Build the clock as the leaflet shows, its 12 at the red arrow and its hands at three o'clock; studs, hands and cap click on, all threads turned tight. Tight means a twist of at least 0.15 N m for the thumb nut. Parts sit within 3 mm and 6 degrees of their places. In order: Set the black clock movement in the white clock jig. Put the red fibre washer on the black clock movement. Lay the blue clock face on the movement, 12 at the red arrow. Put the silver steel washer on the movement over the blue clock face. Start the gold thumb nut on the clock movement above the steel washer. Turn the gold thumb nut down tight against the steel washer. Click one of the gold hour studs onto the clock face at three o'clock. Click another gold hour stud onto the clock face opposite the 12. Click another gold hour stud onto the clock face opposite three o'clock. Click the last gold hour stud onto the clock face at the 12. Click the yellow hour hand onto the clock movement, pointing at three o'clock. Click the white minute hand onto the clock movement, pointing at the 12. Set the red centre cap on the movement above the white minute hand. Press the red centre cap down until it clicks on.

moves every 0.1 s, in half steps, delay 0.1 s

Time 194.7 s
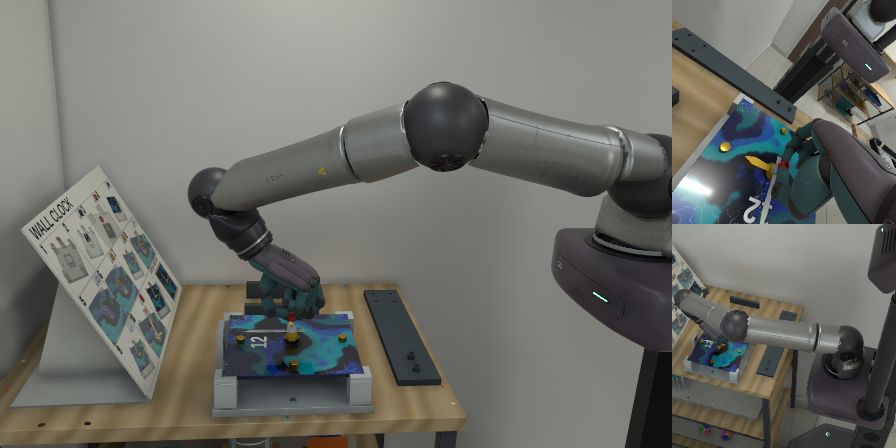C517 R490603467500600500600500503002t518534606i519557608m507545563r490543556l478542550e536519427

hold
R504504501
R504506499
R505506497
R502506498
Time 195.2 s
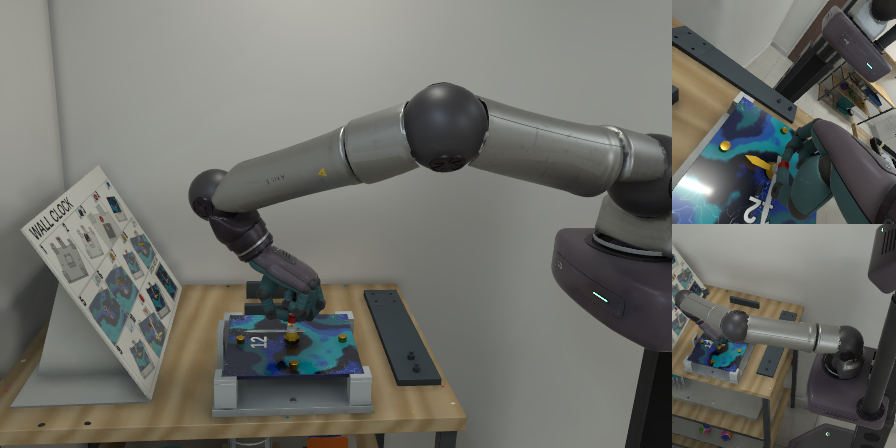C517 R491604467500600500600500503002t518534606i519557608m507545563r490543556l478542550e536520427

R502504500
R502504502
R502504502
R502506502
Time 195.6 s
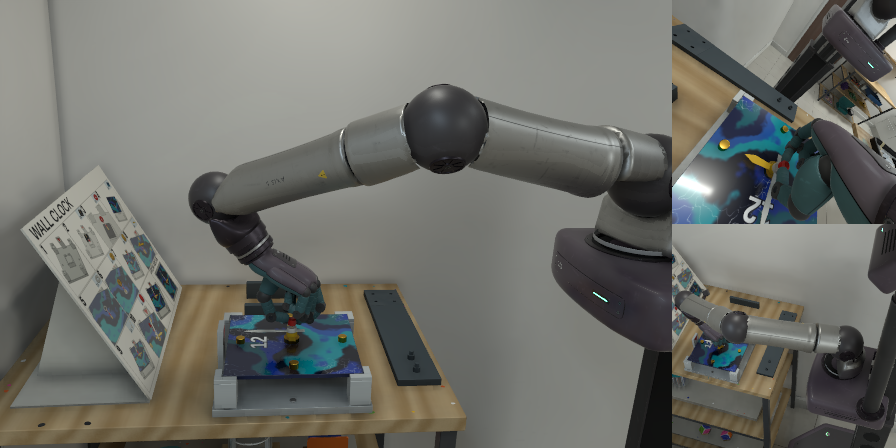C517 R491604466500600500600500503002t518534606i519557608m507545563r490543556l478542550e536520427

hold
hold
hold
Rt500504499i501495498
Rt500501499i500498499
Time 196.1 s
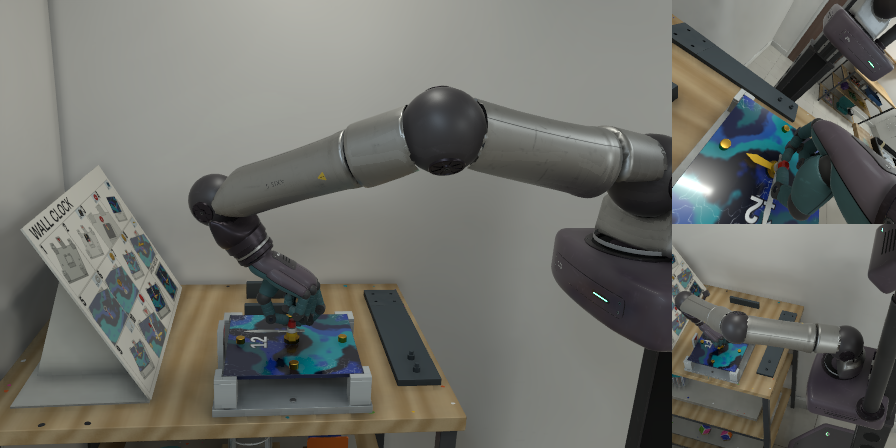C517 R490605466500600500600500503002t518534606i519557608m507545563r490543556l478542550e536521427

Rt500499500i500501500
Rt500496501i499503500
Ri500503500
Rt500497500
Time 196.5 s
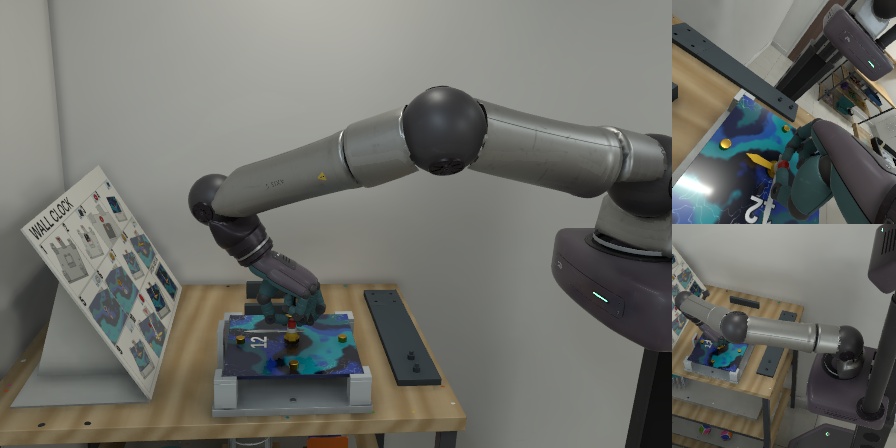C517 R490605466500600500600500503003t518533606i519558608m507545563r490543556l478542550e536521427

R502498500t500501500i500503500m500499503r500498502l500499502
R502488500m500499506r500499504l500498505
R502478500m500500507r500497505l500499504
R502478502t499500500m500500506r500499506l501499506
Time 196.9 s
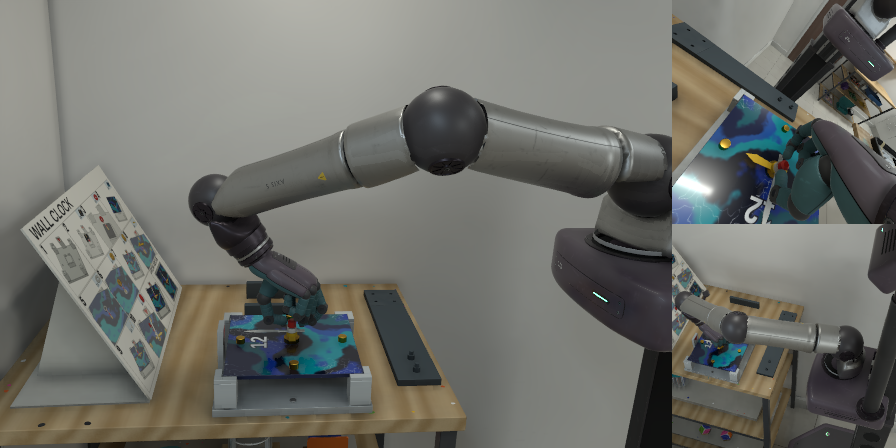C517 R491605466500600500600500503007t518531607i518562608m507544565r490542558l478541552e536520427

Rm500500506r500500504
Rr500500504l501499504
hold
Rr500500502
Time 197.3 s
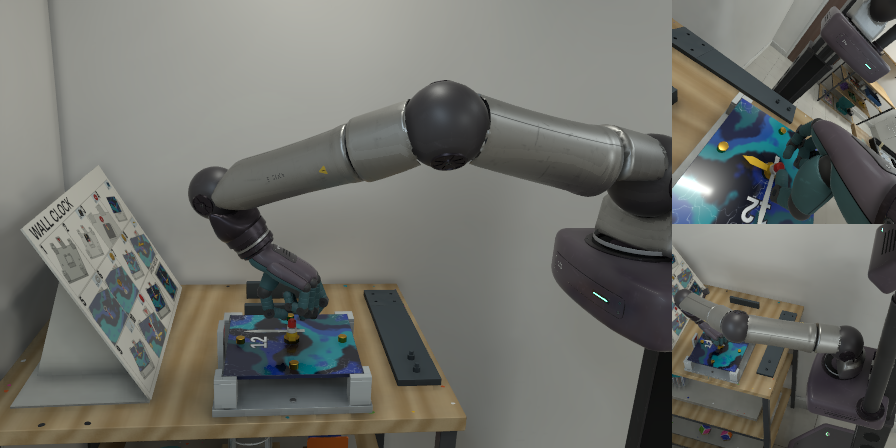C517 R491602466500600500600500503007t517531607i518563608m507544574r490540564l479539559e537519427

Rr500500501
Rt500505500i500495500
hold
Ri500495500
Ri500495500
Ri501495500
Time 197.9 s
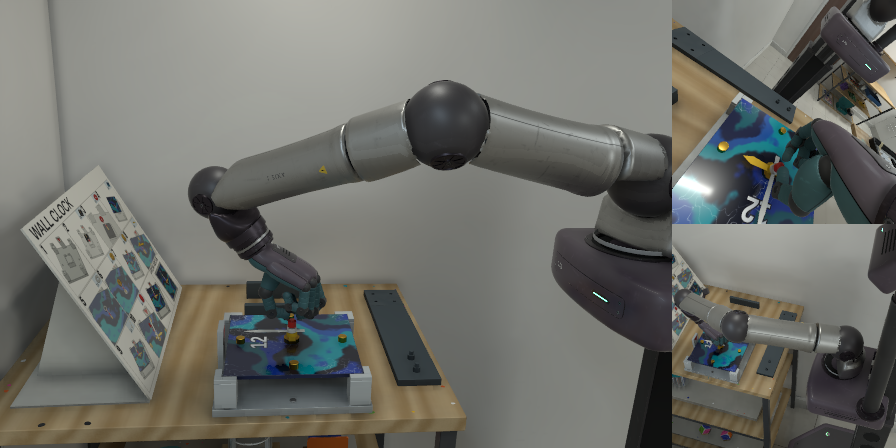C517 R490602466500600500600500503000t517536607i518558608m507544574r490540566l479539559e537519427

Rt500496500i501494500
Rt500500499i500497499
Rt501507496i501493495m500500498r500500498l500500498
Rt500504500i500499500m500500501r500500501l500500501
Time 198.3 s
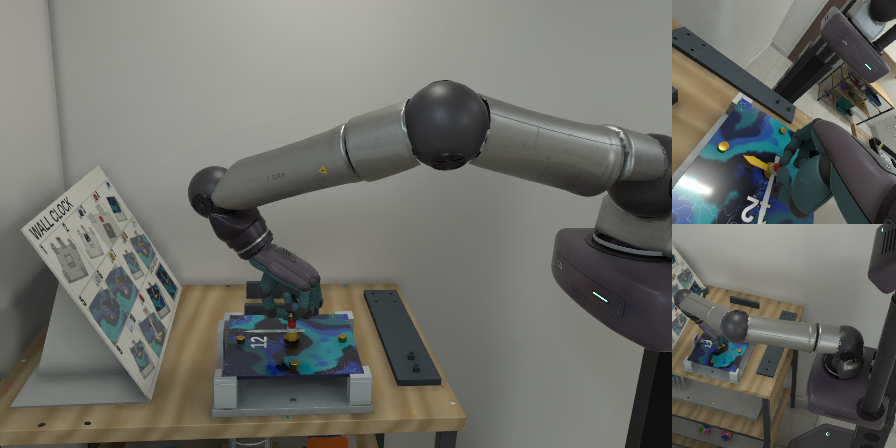C517 R490602466500600500600500503000t517534606i519552608m507544574r490540566l479539559e537519427

R502502500t500503501i500500501r500500501l500500501
R502506500t500503501l500500501
R502512502t500504500
R502516502t500503498i500497498
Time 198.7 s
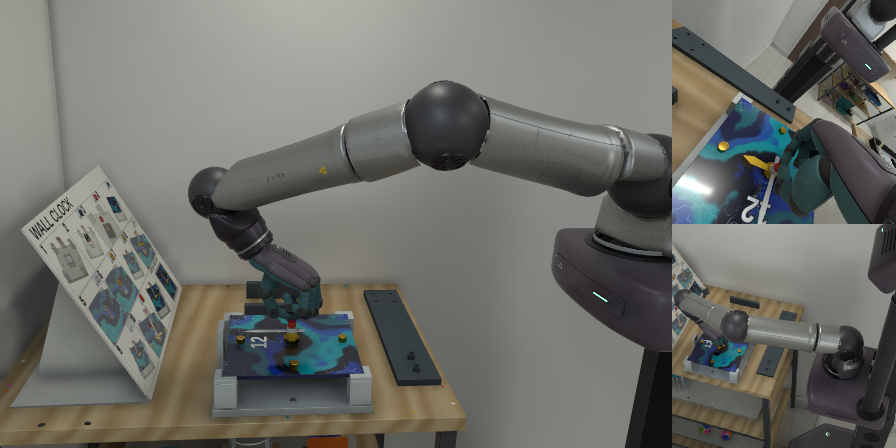C517 R491603466500600500600500503000t517539606i519551608m507544574r490540566l479539560e537519427

R502522502t502509494i502490494m500500497r500500498l500501498
R502526500t503515490i504485490r500500497l501500497
R502530500t503517490i504483490m500500497l501501497
R502530500m500500497r500500497l501501497
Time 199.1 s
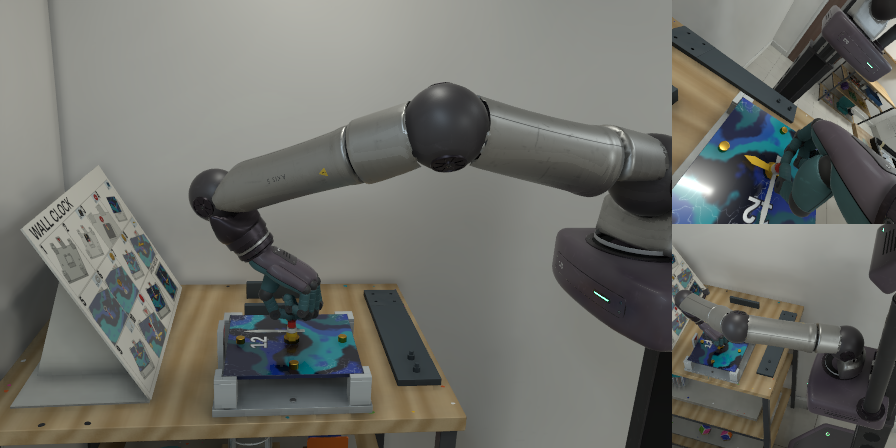C517 R491603466500600500600500503000t517540604i520551606m507544573r490540565l478539559e536520427

R502530500m500500497r500500497
Ri503484491m500500497l500500498
Rm500500497r500500497l500500498
Rm500500497l500500498
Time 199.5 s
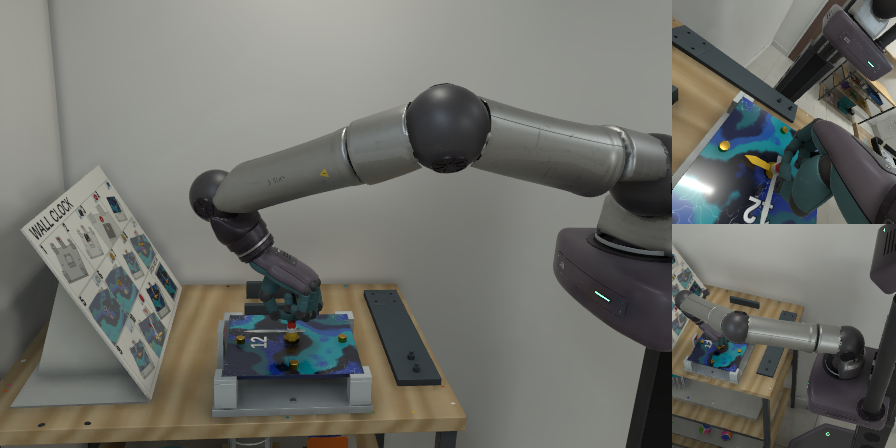C517 R491604467499600500600501503000t517540604i520551605m507544569r490540561l479540555e536520427

Rm500500497r500500497l500501498
R502526500t503516491
R502512500t502511495i502490495m500500501r499500500l500500501
R502498500t501500500i500502500m499499505r500499503l501499504
R502496500t500491504i498511503m499500504r500500505l500499503
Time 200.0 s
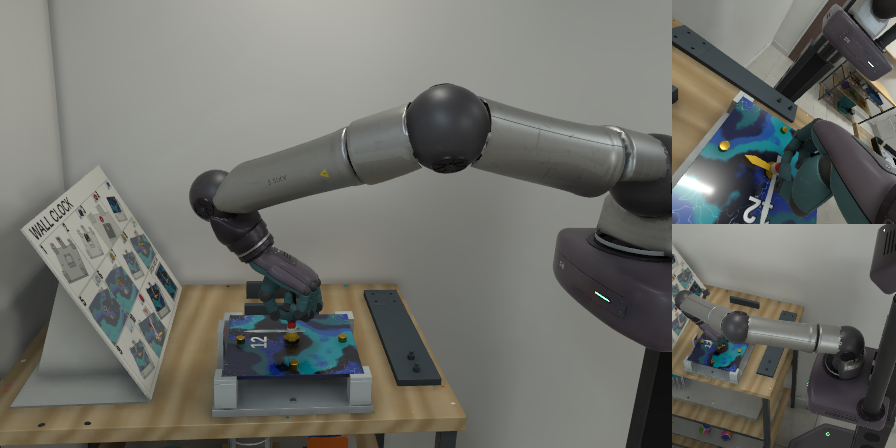C517 R491604466499600500600501503000t517540604i520551605m507544566r490540558l479541553e536520427

R502500500t500490504i498512503m500498505r500500504l501497504
R504506503t500490504m500499504r500500503l500498503
R503516505t500492502r500500502
R503514505t500498499m500501502r500500502
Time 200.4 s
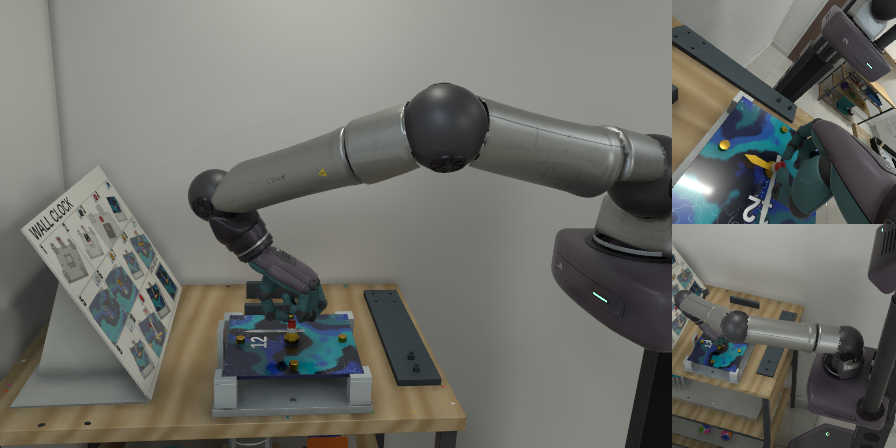C517 R490604466500600500600500503005t517532607i518562608m506542572r490540563l479538558e536520427

Rl500501501
Rm500501501r500500502
Rt500501500r500501501l500501501
hold
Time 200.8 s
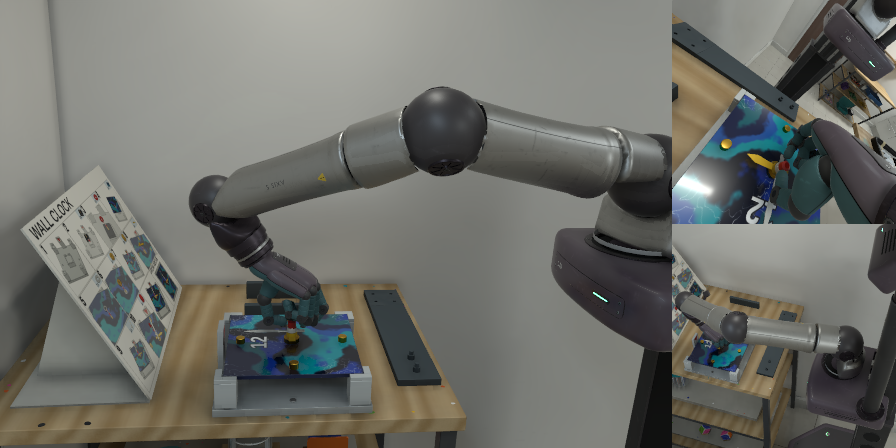C517 R491606467500600500600500503008t517530606i518563608m506543574r490540566l479539559e536521427

hold
Rt500505500i501495500
hold
Rt500501500i501495500
Rt500498500i500495500
Ri500495500
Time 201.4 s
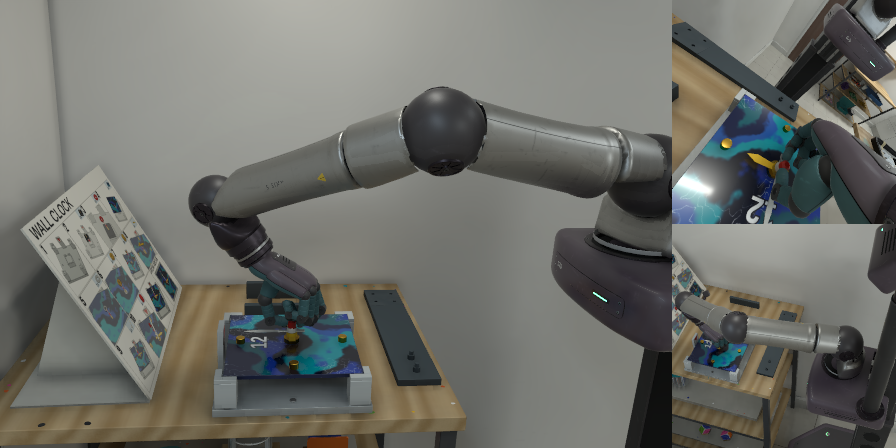C517 R490606467500600500600500503003t517533607i519559608m506543574r490541566l479539560e536521427

Rt500501499i500499499
Rt501505498i501498498m500500499r500500499l500500499
Rt501508496i501496496m500500497r500500497l501500497
R502496502i501494497
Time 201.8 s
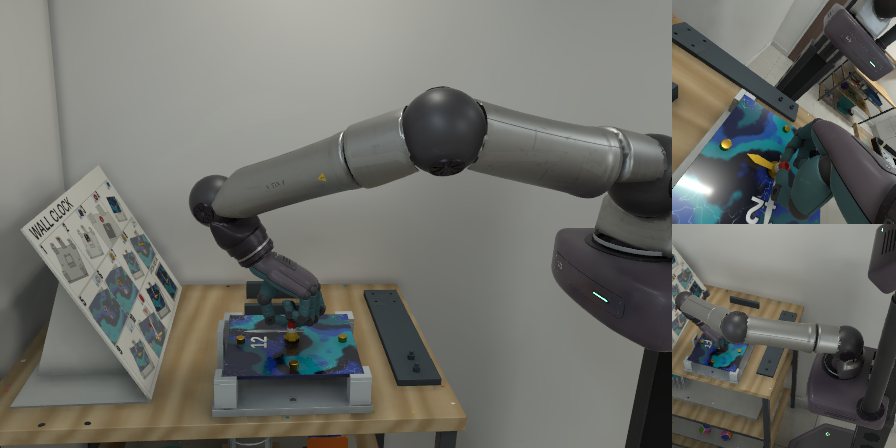C517 R491606467500600500600500503003t518533606i519557608m506543574r490541565l478539559e536521427

R502490502t500507497i501493496m500500497r500500497
R502488500m500500497r500500497l501500497
Rt500507497i501492496m500500497
Rm500500497r500500497
